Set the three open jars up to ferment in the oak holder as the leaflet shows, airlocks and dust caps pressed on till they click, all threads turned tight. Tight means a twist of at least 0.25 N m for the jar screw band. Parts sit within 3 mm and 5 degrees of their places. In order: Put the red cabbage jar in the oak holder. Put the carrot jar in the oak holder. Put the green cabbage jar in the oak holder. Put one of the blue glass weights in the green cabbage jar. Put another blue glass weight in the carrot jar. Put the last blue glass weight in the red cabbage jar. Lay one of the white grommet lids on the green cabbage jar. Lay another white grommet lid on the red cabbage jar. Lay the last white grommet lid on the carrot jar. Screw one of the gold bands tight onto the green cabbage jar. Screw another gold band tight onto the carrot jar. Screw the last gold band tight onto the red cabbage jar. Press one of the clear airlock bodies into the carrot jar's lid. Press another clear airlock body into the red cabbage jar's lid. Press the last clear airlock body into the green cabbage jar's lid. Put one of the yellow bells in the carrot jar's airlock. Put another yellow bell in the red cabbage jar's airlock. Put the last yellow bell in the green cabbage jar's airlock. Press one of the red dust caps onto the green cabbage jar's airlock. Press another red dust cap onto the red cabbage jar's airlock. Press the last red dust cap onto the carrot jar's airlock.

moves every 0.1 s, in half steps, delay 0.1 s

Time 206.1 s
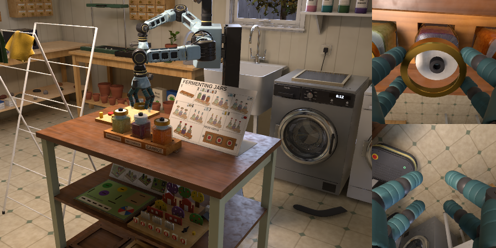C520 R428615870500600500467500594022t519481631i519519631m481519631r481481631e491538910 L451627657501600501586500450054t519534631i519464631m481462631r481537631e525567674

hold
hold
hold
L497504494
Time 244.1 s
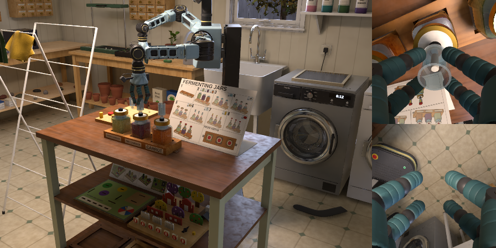C520 R428615870500600500467500594022t519481631i519519631m481519631r481481631e491539910 L449621653501600499444502583022t520519629i519481629m481480630r481521630e523566674

L500438514t499502501i500497501m500498501r500501501
L494450528
L487472561
L479488590
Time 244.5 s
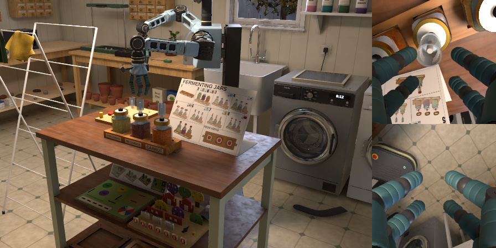C520 R428615870500600500467500594022t519481631i519519631m481519631r481481631e491539910 L448611656501600499444502583034t519525631i519475631m481475631r481525631e522566674

L476502613
L474512624
L472520626
L472524626
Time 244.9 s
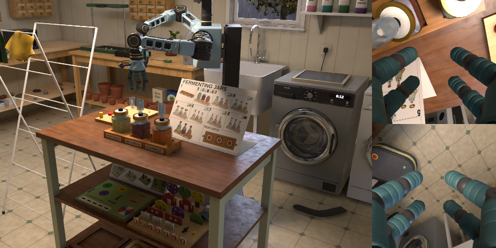C520 R428615870500600500467500594022t519481631i519519631m481519631r481481631e491539910 L444611675501600498444502583033t519524631i519475631m481475631r481525631e520566674

L472528626
L472530626
L472532626504500501500
Re500500500 L474532624e433508515
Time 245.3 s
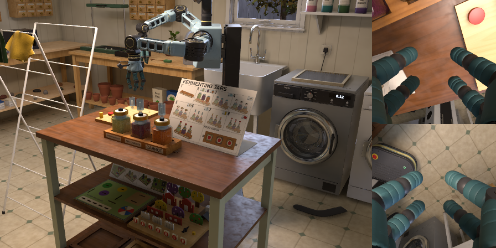C520 R428615870500600500467500594022t519481631i519519631m481519631r481481631e491539910 L438616697501600498444502583033t519524631i519475631m481475631r481525631e512567675

L474532624e426506519
L472532623
L472534623
L472534623
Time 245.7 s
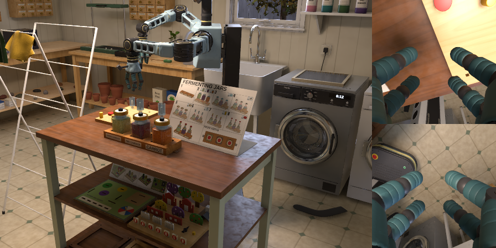C520 R428615870500600500467500594022t519481631i519519631m481519631r481481631e491539910 L433622719501600499444501583033t519524631i519475631m481475631r481525631e499569678

L474534621
L474536621
L474536621e416514560
L472538623
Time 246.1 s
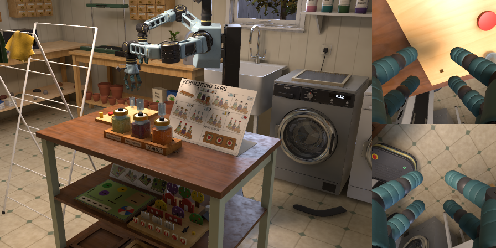C520 R428615870500600500467500594022t519481631i519519631m481519631r481481631e491539910 L428629741501600499444501583033t519524631i519475631m481475631r481525631e484572686

L474536621
L474536619503500503500
L478532603
L481526586
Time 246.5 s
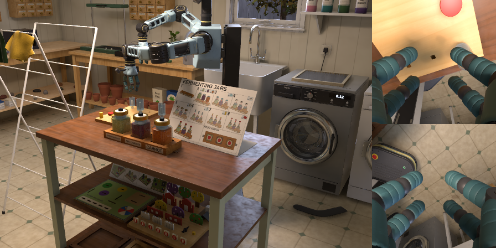C520 R428615871500600500467500594022t519481631i519519631m481519631r481481631e491539910 L422635762501600500444501583033t519524631i519475631m481475631r481525631e469575699

L485520565
L490516549
L494510528
L498504513
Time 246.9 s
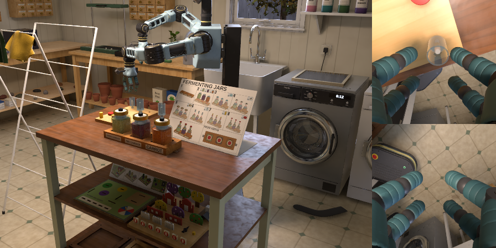C520 R428615871500600500467500594022t519481631i519519631m481519631r481481631e491539910 L420639774501600500444500583033t519524631i519475631m481475631r481525631e463577709

hold
hold
hold
hold
hold
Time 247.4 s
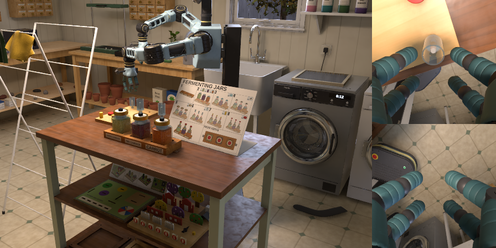C520 R428615871500600500467500594022t519481631i519519631m481519631r481481631e491539910 L419639775500600500444500583033t519524631i519475631m481475631r481525631e462578711

L501500496
hold
hold
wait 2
L503510500
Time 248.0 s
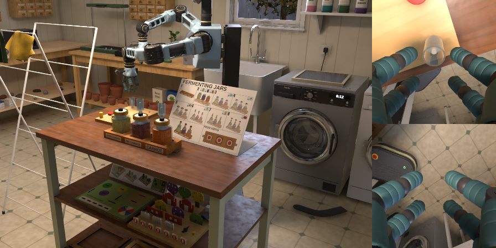C520 R428615871500600500467500594022t519481631i519519631m481519631r481481631e491539910 L419640774500600500444500583033t519524631i519475631m481475631r481525631e462578710

L506522500
L508542500499500501500
L508556500
L507564499
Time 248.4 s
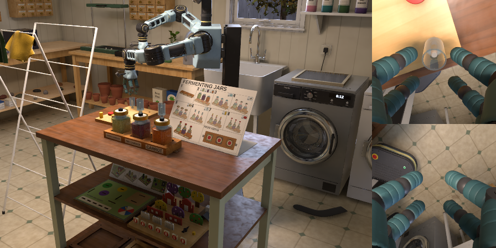C520 R428615871500600500467500594022t519481631i519519631m481519631r481481631e491539910 L420644774500600500444500583033t519524631i519475631m481475631r481525631e462579711

L504560499t500495500i500505500m500506500r500494500
L503548500t500489500i500511500m500512500r500488500
L503534500t500489500i500511500
Lt500494499i500509498m500510497r500489497
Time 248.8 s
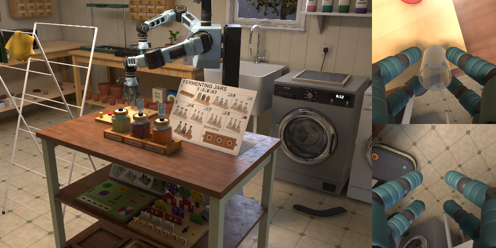C520 R428615871500600500467500594022t519481631i519519631m481519631r481481631e491539910 L420655774500600500444500583019t519517631i519482631m481482631r481518631e462583712

L501506499t500497500i500503500m500501500r500497500
Lt500493497i500510496m500512495r500488495
Lt500484493i500522489m500524488r500476488
Lt500481490i500528484m500530483r500470483
